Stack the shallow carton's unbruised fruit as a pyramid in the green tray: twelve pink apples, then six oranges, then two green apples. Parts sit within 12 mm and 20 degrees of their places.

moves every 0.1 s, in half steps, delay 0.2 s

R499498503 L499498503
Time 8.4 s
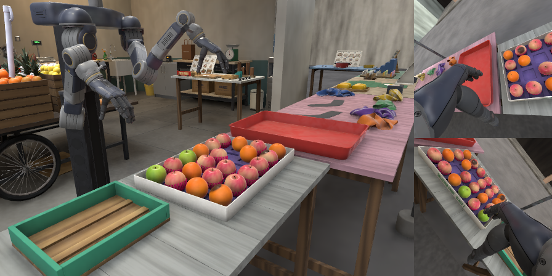C518 R420563499500600500597500475096t515488623i521606624m504606625r487607622l472604602e363572537 L504530572500600500403500525096t515512623i521394624m504394625r487393622l472396602e428534593

hold
R505496503
R513494502500498500500
R522490503501498502500
R533484504501498504500
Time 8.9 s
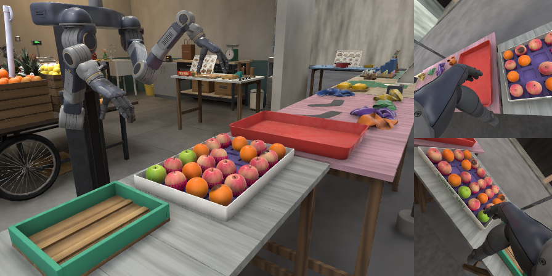C518 R421562499500600500597501475096t515488623i521606624m504606625r487607622l472604602e363571536 L504530572500600500403500525096t515512623i521394624m504394625r487393622l472396602e428534593

R542480507501496504500e495474432
R552476510501496502500e500468422
R559472514501496502500e513462418
R566468523501498502500e527454414
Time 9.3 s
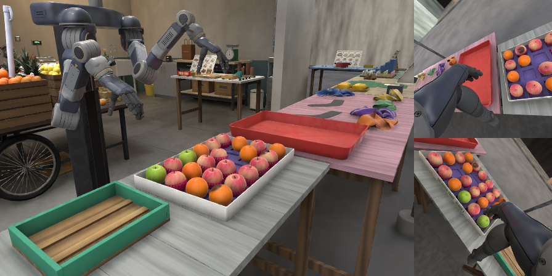C518 R429559499497600501597504478096t515488623i521606624m504606625r487607622l472604602e363568525 L504530572500600500403500525096t515512623i521394624m504394625r487393622l472396602e428534593

R571464531501498502500e535444415
R575462537e547438417
R575460543497500499500e558434426
R573458550e566432437
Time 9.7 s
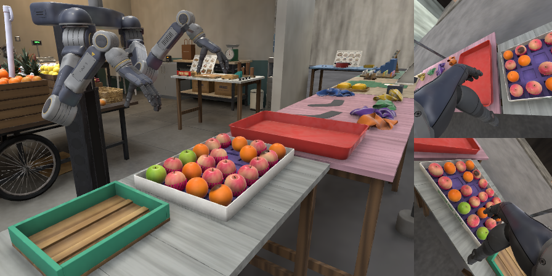C518 R445552504494600501598506480096t515488623i521606624m504606625r487607622l472604602e368557506 L504530572500600500403500525096t515512623i521394624m504394625r487393622l472396602e428534593

R568458554499500496500e567430449
R562460555501500496500e567432461
R553462554500502494500e562438471
R543466549500502494500e555444482
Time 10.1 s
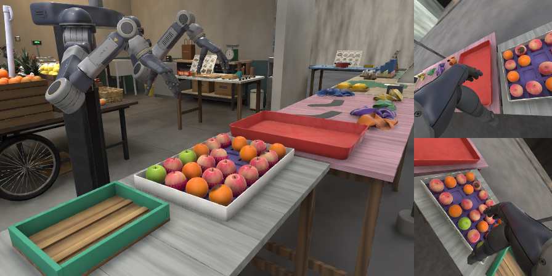C518 R461543515495600500598505480096t515488623i521606624m504606625r487607622l472604602e382542491 L504530572500600500403500525096t515512623i521394624m504394625r487393622l472396602e428534593

R534472541e545454490
R524478534501500496500e534466495
R514486523499500496500e520480498 L497500503
R504492511
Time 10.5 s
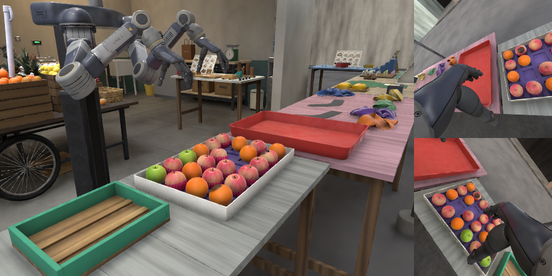C518 R469537524498600500598502479096t515488623i521606624m504606625r487607622l472604602e395529487 L504530572500600500403500525096t515512623i521394624m504394625r487393622l472396602e428534593

R499496504
hold
hold
hold
hold
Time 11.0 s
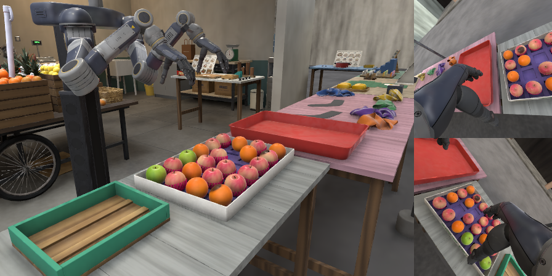C518 R472536526500600500598500479096t515488623i521606624m504606625r487607622l472604602e398526486 L504530572500600500403500525096t515512623i521394624m504394625r487393622l472396602e428534593

R497498505
hold
R497496505
hold
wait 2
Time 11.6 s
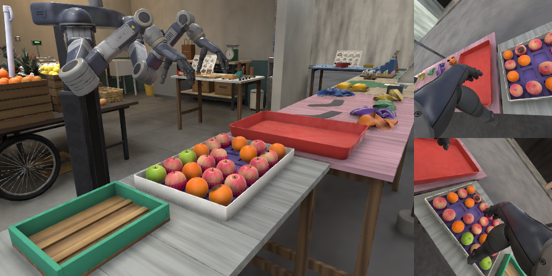C518 R471535527500600500598500478096t515488623i521606624m504606625r487607622l472604602e398526487 L504530572500600500403500525096t515512623i521394624m504394625r487393622l472396602e428534593

Rm500498500
Ri498500500m500481499r500489501l500498501
Ri496500500m500456485r500458494l502476507
Ri495500500m502445462r502437467l506446496
Rm502459456r503449447l507439468
Ri498500500m502482469r502476456l505461455
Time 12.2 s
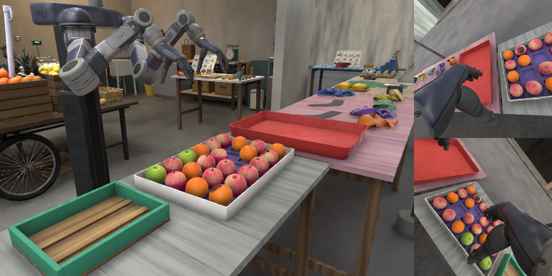C518 R471535527500600500598500479092t515488623i519606624m504584623r487590622l472598605e398526487 L504530572500600500403500525096t515512623i521394624m504394625r487393622l472396602e428534593

Rl501489465
Rm500499493r500500496l500501484
Rr500500498l500501494
Rr500501496l501500497 B502501496
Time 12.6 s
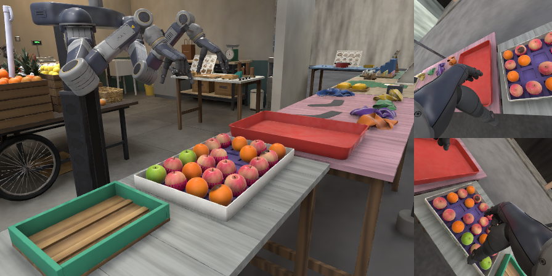C518 R471535527500600500598500479072t515488623i516605624m506544579r490539571l478538566e398526487 L504530572500600500403500525096t515512623i521394624m504394625r487393622l472396602e428534593

B508503486
Rr500500498 B517506473
Rr500500499 B525508460
B532510449
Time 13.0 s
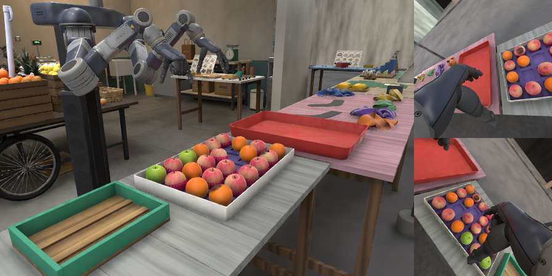C518 R471535526500600500597500478072t515488623i516605624m506543575r490540567l479539560e397526486 L504530571500600500403500526096t515512623i521394624m504394625r487393622l472396602e429534593

B538511440
B543512432
B545513428
B546513426
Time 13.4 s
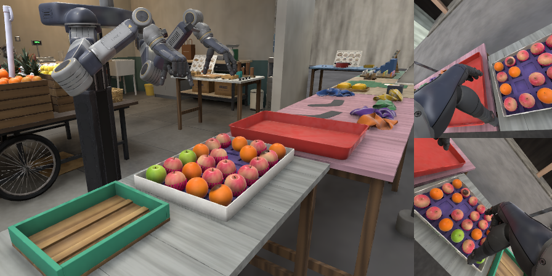C518 R472535511500600500593500463072t515488623i516605624m506543575r490540566l479539560e393526484 L512530550500600500409500541096t515512623i521394624m504394625r487393622l472396602e440534584

B546513427
B544512430
B539512436
B534510445
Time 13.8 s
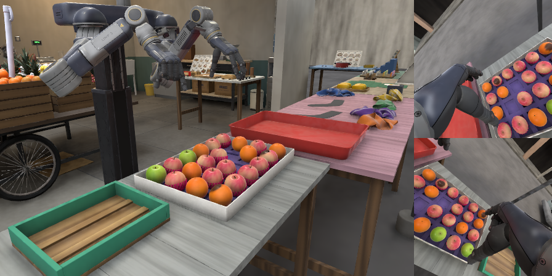C518 R469535490500600500582500443072t515488623i516606624m506543575r490540566l479539560e385526481 L516530520500600500420500560096t515512623i521394624m504394625r487393622l472396602e454534568

B528509456
B520507467
B512504480
hold
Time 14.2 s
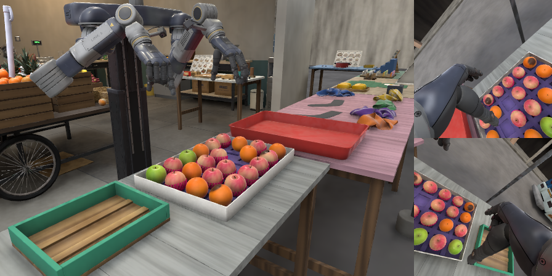C518 R463535475500600500571500430072t515488623i516606624m506543575r490540566l479539560e379526480 L515530495500600500431500573096t515512623i521394624m504394625r487393622l472396602e461534555

R497498505
hold
hold
hold
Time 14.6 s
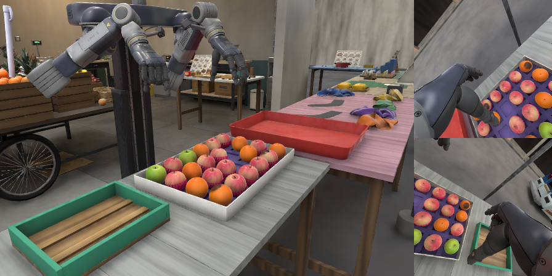C518 R461535472500600500569500427072t515488623i516606624m506543575r490540566l479539560e378526480 L513530491500600500434500575096t515512623i521394624m504394625r487393622l472396602e462534552

hold
hold
hold
R499498504 L499498504
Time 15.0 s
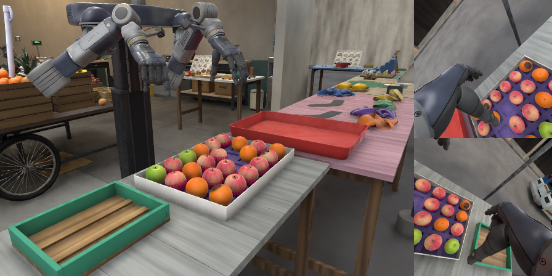C518 R461535472500600500569500427072t515488623i516606624m506543575r490540566l479539560e378526480 L514530491500600500434500575096t515512623i521394624m504394625r487393622l472396602e463534552

R499504504e500506500 L499506504e502506499
R501520504e502520499 L501520504e502520499
R501536502e500538500 L501536502e502534499
R501546502e501548502 L501546502e501544502
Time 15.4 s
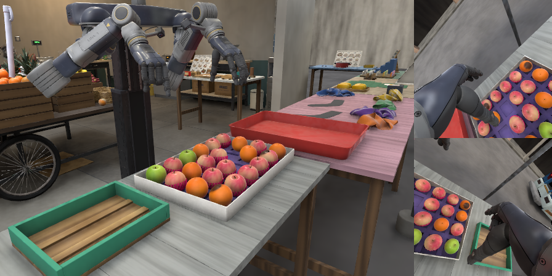C518 R461536472500600500569500427072t515488623i516606624m506543575r490540566l479539560e378526480 L514531491500600500434500575096t515512623i521394624m504394625r487393622l472396602e463535552

R501548502e499548503 L501550502e501546502
R499544504e499544503 L499544504e501544502
R499538504e500540500 L499538504e502540499
R501532502e503536497 L499532504e501534497
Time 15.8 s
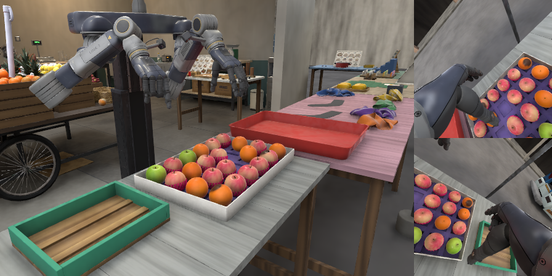C518 R461546472500600500569500427072t515488623i516606624m506543575r490540566l479539560e378536480 L514541491500600500434500575096t515512623i521394624m504394625r487393622l472396602e463544552

R501520502e504526494 L501520504e502524493
hold
hold
hold
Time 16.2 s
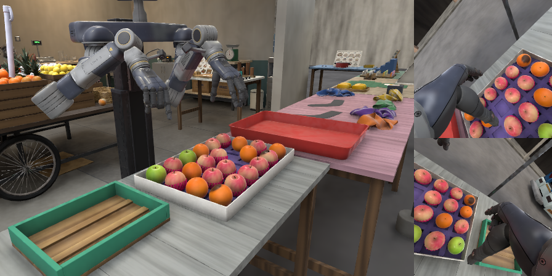C518 R461553472500600500569500427072t515488623i516606624m506543575r490540566l479539560e378543480 L514548491500600500434500575096t515512623i521394624m504394625r487393622l472396602e463552552

hold
hold
R504510499500502500500t500508501i500492501 L511500507500498500500
R509526495500506500500t500512501i500489501 L523500513500494500500
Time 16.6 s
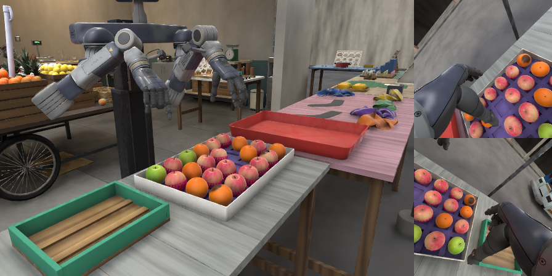C518 R461553472500600500569500427072t515488623i516606624m506543575r490540566l479539560e378543480 L514548491500600500434500575096t515512623i521394624m504394625r487393622l472396602e463552552

R517548488500514500500t500508501 L545498528500488500500
R525572481500524500500t500503500i500498500 L565498540500484500500
R534592474500534500500t500502500i500499500e523538513 L585500554500480500500
R537604471498540501500e530540515 L599500566500474500500
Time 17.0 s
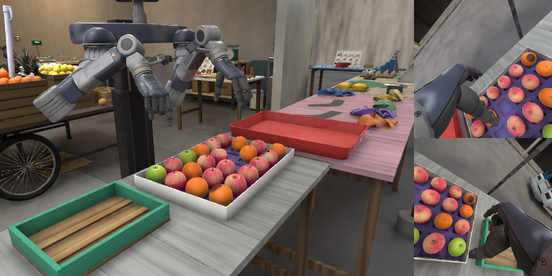C518 R462557471500600500566500425058t515497624i516596625m506543575r490540566l479539560e379547481 L517548493500600500432500573096t515512623i521394624m504394625r487393622l472396602e465552551

R534598474498534501500e530538515 L603500578500472500500
R527582479497526499500e526532515 L601500583500472500500
R518556486497514499500 L594498589500470500500
R510534492 L590498595499470498500
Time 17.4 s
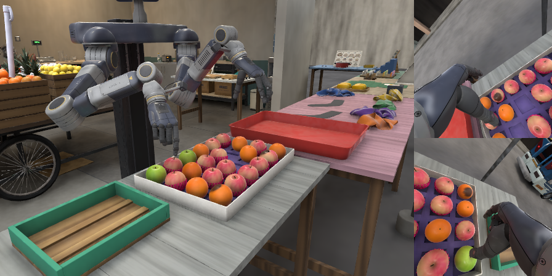C518 R471580464499600501543501410054t515500624i516594625m506543575r490540566l479539560e385555484 L539548507500600500419499558096t515512623i521394624m504394625r487393622l472396602e474552551

R504514499 L586498602499470498500e548500505
R503502501 L579498607500470500500e548496505
R501498502 L571498609500470500500e551496509
L568500612500468500500e552500512
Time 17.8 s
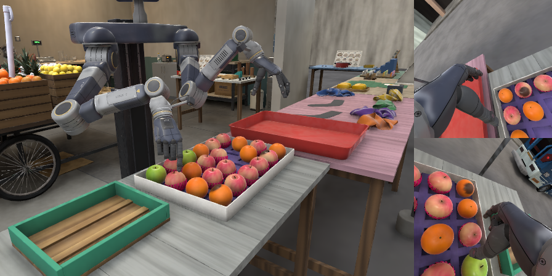C518 R473589461500600500537500407054t515500624i516594625m506543575r490540566l479539560e387559486 L560548528500600500408500538096t515512623i521394624m504394625r487393622l472396602e485552552

L561500617502468499500e551500515
L552500622502468499500e552498517
L543498625500468500500e550498517
L537498627500468500500
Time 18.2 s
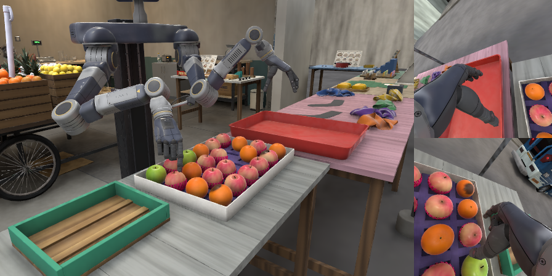C518 R474589461500600500537500407054t515500624i516594625m506543575r490540566l479539560e387558486 L574548552500600500401500515096t515512623i521394624m504394625r487393622l472396602e497551554

L529500627500468500500
L521500628502468499500
L511500631502468499500
L505498631499468498500
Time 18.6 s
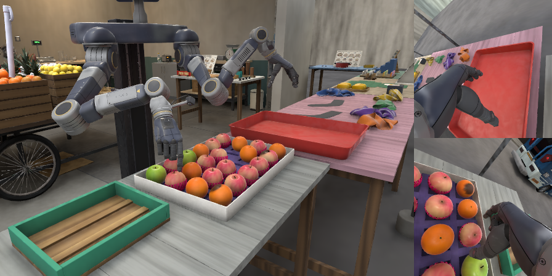C518 R474589461500600500537500407054t515500624i516594625m506543575r490540566l479539560e387559486 L583548579499600500400499491096t515512623i521394624m504394625r487393622l472396602e508551559

L495498632499466498500e543492530
L486500631502466499500
L478500627502466499500
L470500628500466500500
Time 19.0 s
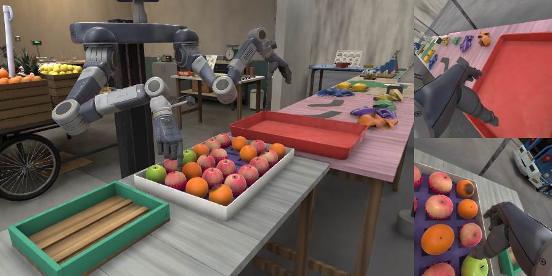C518 R474589461500600500537500407054t515500624i516594625m506543575r490540566l479539560e387558486 L584548608500600499406500466096t515512623i521394624m504394625r487393622l472396602e519550566

L461498624500466500500
L452498623503464501500
L444498619503464501500e538492545
L436498613500464500500e536488545
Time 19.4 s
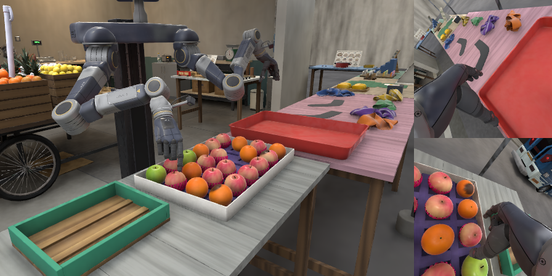C518 R474589461500600500537500407054t515500624i516594625m506543575r490540566l479539560e387558486 L578548636500600499418500443096t515512623i521394624m504394625r487393622l472396602e529549575

L426498608500462500500e533492550
L420500604500462500500e531494555
L413500596502464499500e527494558
L411500588502464499500e523496558
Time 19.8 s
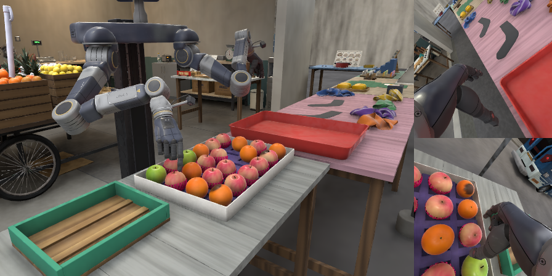C518 R474589461500600500537500407054t515500624i516594625m506543575r490540566l479539560e387558486 L566548658500600499434499425096t515512623i521394624m504394625r487393622l472396602e537546587

L420498570500468500500e519496553
L433498551501474502500e514492542
L452500533501482502500
L469500521500490500500
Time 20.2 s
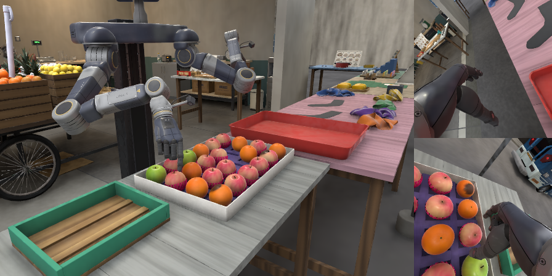C518 R474589461500600500537500407054t515500624i516594625m506543575r490540566l479539560e387558486 L546548680501600499459500409096t515512623i521394624m504394625r487393622l472396602e543544600

L484498509
hold
hold
hold
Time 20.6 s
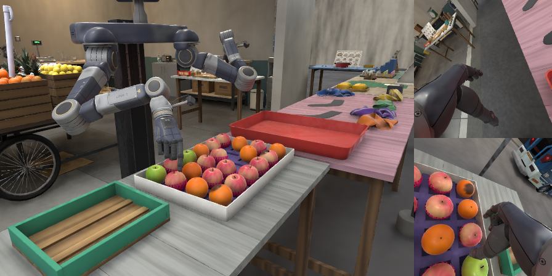C518 R474589461500600500537500407054t515500624i516594625m506543575r490540566l479539560e387559486 L538548685500600499468499405096t515512623i521394624m504394625r487393622l472396602e544543605

L498500501
hold
R496500499 L497500503
hold
L496498501
R498498501
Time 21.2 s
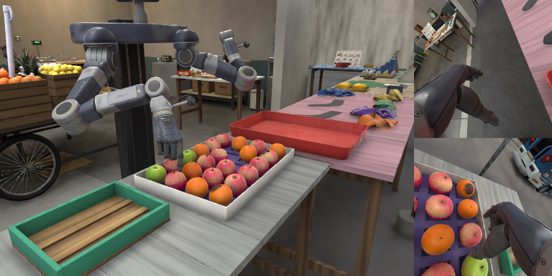C518 R474589461500600500537500407054t515500624i516594625m506543575r490540566l479539560e387559486 L538548684500600499468499405096t515512623i521394624m504394625r487393622l472396602e544543605

hold
Rt500502500i500497500
R496504501497502497500
R494510502494502494500
R495520504487500487500
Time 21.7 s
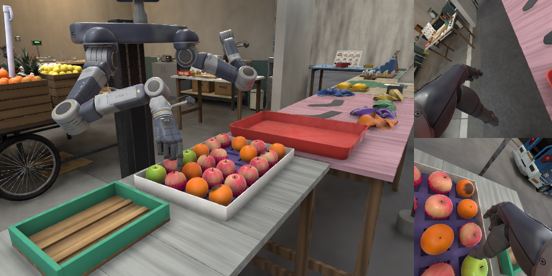C518 R473589461500600500537500407053t515500624i516593625m506543575r490540566l479539560e387559486 L538548685500600499468499405096t515512623i521394624m504394625r487393622l472396602e544543605

R494530506482500483500
R495542504483500487500e469532535
R498546501489500491500e480524528
R502538499494500496500e489516518
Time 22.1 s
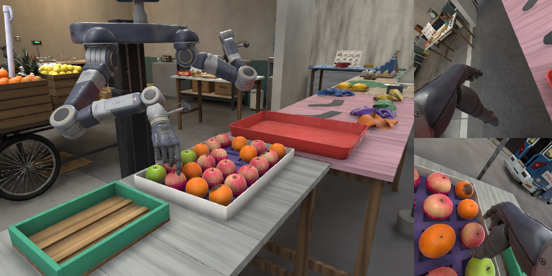C518 R473595461509599489536487408051t515502624i516591625m506543575r490540566l479539560e382564491 L538548685500600499468499405096t515512623i521394624m504394625r487393622l472396602e544543605

R502526499t500505500i500494500
R500512500t500513500i500486500
Ri500486500
Rt500502500i500498500
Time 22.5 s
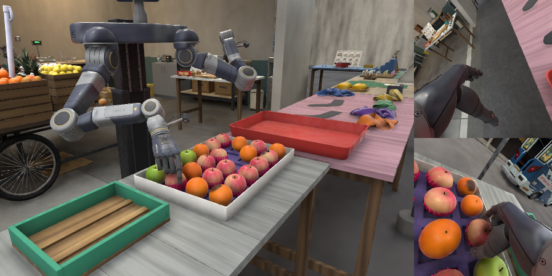C518 R474602461512598485536482408049t515502624i516590625m506543575r490540566l479539560e379568496 L538548685500600499468499405096t515512623i521394624m504394625r487393622l472396602e544543605

Rt500506500i500492500m500500499r500500499l500500499
Rt501514499i501485499m500500497r500500497l500500497
R498498501t501520499i502479498l501500497
R497486499m500500497r500500497
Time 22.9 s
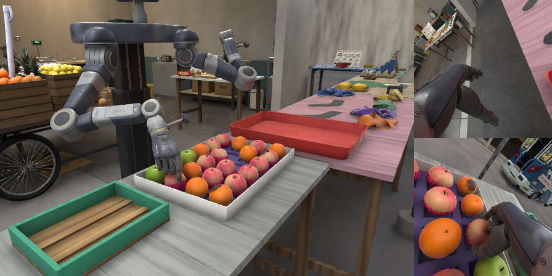C518 R474602461512598486536482408042t515507624i515584625m506543574r490540566l479539559e379568496 L538548685500600499468499405096t515512623i521394624m504394625r487393622l472396602e544543605

R497470497t500521498i501479497m500500497r500500497l501501497
R492442490t501521498i501480498m501500497
R484418478502502499500m501500497r500500497l500500498e498466469
R467414450503506501500m500500497r500501497l500500498e490454463
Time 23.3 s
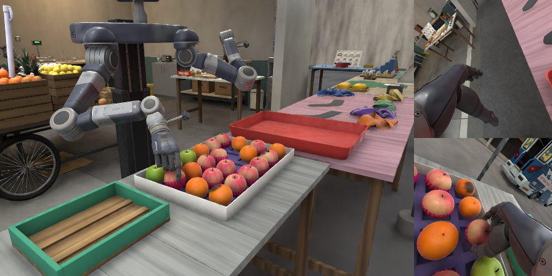C518 R473598460512598486536482408041t515508624i515583625m506544570r490540562l479540556e379567495 L538548685500600499468499405096t515512623i521394624m504394625r487393622l472396602e544543605

R454420424503508503500e481450468
R441442403505508503500m500500497r500501497l500501498e476456478
R436466395505508503500e474464485
R432486389506510504500i501480497m500500497r500501498l500501498e477470488
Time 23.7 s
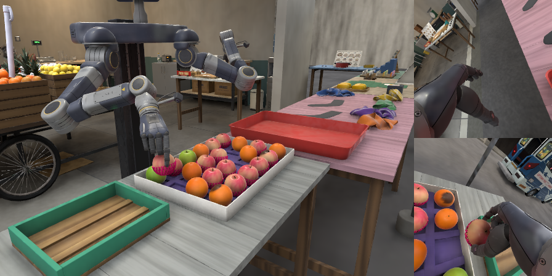C518 R467582450510599487532484407040t515508624i515583626m506544567r490540559l479540553e377558488 L538548685500600499468499405096t515512623i521394624m504394625r487393622l472396602e544543605

R432498389506512504500e486474490
R434508389505512503500e492476490
R434514389505510503500m500501499r499502499l500501499e502476487
R432518389504510505500e511476484
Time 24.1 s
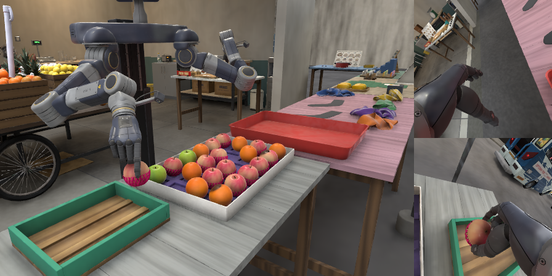C518 R451579423506600492525491404040t515508624i515583625m506544563r490541557l478541551e373551485 L538548685500600499468499405096t515512623i521394624m504394625r487393622l472396602e544543605

R433524391504510505500e521476481
R436530393503510503500e532474477
R439534396503510503500e545472477 L499500503
R446540412501508504500e553476476
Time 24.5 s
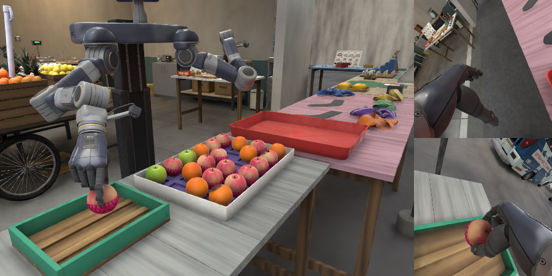C518 R437584398503600496518496402041t515508624i515583625m506545563r490543556l478542551e375546482 L538548684500600499468499405096t515512623i521394624m504394625r487393622l472396602e544543605

R459544431
R474538458499502503500
R488528483
R497514497
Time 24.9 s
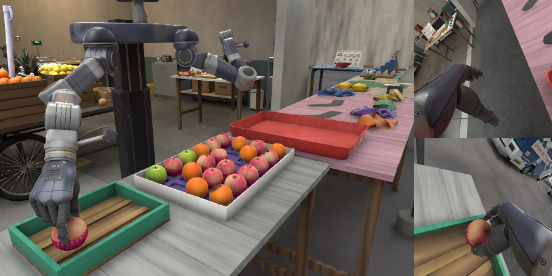C518 R427593380501600499513499401041t515508624i515583625m506545563r490543556l478542550e385541477 L538548684500600499468499405096t515512623i521394624m504394625r487393622l472396602e544543605

hold
hold
Rt500521498
hold
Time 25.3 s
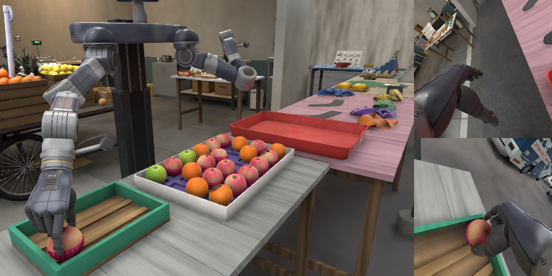C518 R426596379500600498513498401041t515508624i515583625m506545563r490543556l478542550e389541477 L538548685500600499468499405096t515512623i521394624m504394625r487393622l472396602e544543605

hold
hold
R501496504
hold
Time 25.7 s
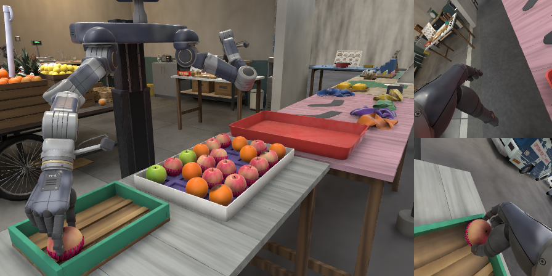C518 R426596379500600498513498401041t515508624i515583625m506545563r490543556l478542550e388541477 L538548685500600500468500405096t515512623i521394624m504394625r487393622l472396602e544543605

hold
R499498503
hold
R501502502
R503508501
R504512501
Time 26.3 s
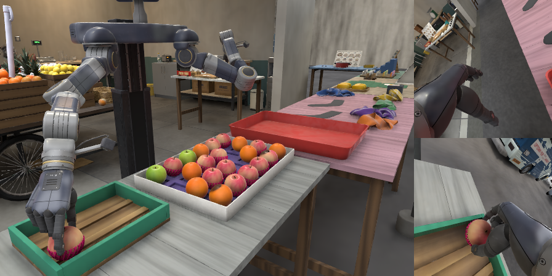C518 R426596379500600498513498401041t515508624i515583625m506545563r490543556l478542550e388541477 L538548685500600500468500405096t515512623i521394624m504394625r487393622l472396602e544543605

R503514501
R501512502t500510500i501490500
R499506503t499500500i500499500
R499502503t500499500i500502500
